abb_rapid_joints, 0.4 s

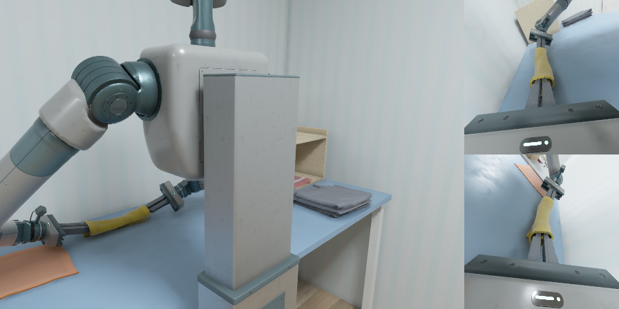R joints 26 39 -53 81 -56 43 -134, 574 -100 30, 19 92 -35, 79 7 61, 6. L joints 32 37 -58 70 -42 55 -122, 575 113 31, 7 -96 -27, -97 0 -24, 5. Torso joints 830. Base. Camera -582 532 563, 69 -69 -22, -71 -71 1
T_ROB_R: MoveAbsJ [26.2,38.7,-52.6,80.9,-55.8,43.5,-134.1], vmax, fine, tool0;
T_ROB_R: g_MoveTo 5.7;
T_ROB_L: MoveAbsJ [31.8,37.3,-58.2,69.7,-42.5,55.4,-121.5], vmax, fine, tool0;
T_ROB_L: g_MoveTo 4.7;
Set_torso [830.2];
Set_base [0.0,0.0,0.0];

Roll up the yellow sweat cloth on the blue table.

T_ROB_R: MoveAbsJ [26.0,38.7,-52.3,80.7,-55.6,43.7,-134.5], vmax, fine, tool0;
T_ROB_R: g_MoveTo 11.9;
T_ROB_L: g_MoveTo 4.3;
Set_base [0.1,-0.1,0.0];
